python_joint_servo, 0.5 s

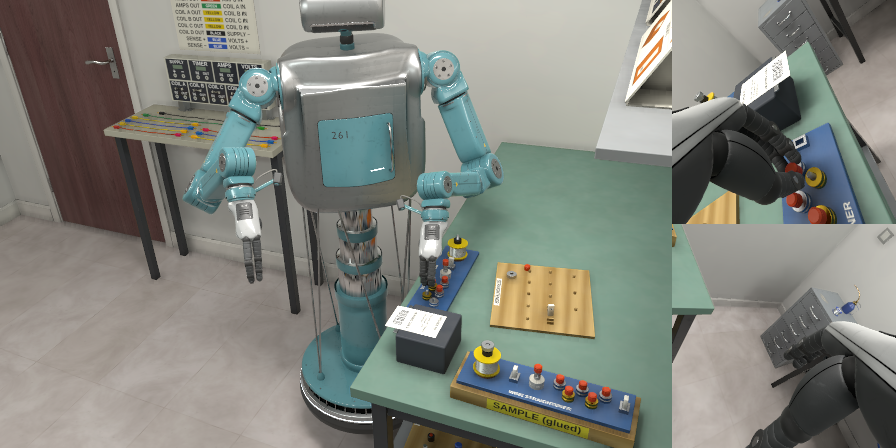R joints 31 35 -13 118 30 -96 26, 492 -283 1021, 0 0 -100, 100 0 0, 96, tips 15 -12 123, 21 106 124, 4 106 125. L joints 22 21 -37 113 11 -80 29, 451 113 889, 0 1 -100, -97 26 0, 8, tips 15 -36 124, 24 -58 126, 6 -59 125. Torso joints 370. Base. Camera 1696 -190 1778, -87 6 -49, 12 99 -7
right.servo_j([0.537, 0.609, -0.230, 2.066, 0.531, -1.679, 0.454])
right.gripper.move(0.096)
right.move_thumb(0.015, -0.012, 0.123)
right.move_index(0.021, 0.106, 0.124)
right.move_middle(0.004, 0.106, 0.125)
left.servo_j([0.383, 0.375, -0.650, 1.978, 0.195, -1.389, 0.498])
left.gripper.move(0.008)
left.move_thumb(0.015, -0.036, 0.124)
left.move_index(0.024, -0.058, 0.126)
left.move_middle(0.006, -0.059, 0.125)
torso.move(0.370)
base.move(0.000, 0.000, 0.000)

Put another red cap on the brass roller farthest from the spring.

left.servo_j([0.370, 0.369, -0.658, 1.948, 0.191, -1.345, 0.493])
left.gripper.move(0.000)
left.move_thumb(0.016, -0.041, 0.123)
left.move_index(0.024, -0.055, 0.125)
left.move_middle(0.006, -0.057, 0.124)
